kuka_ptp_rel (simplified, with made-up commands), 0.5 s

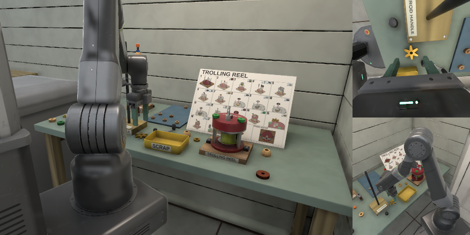R joints -46 33 102 0 44 -60, 390 252 75, 0 0 -100, 96 29 0, 65. Torso joints 362. Base. Camera -208 -483 417, 70 63 -33, 67 -74 2

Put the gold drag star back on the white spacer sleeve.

PTP_REL {A1 0.03, A2 6.75, A3 1.51, A4 -0.04, A5 -8.27, A6 0.03}
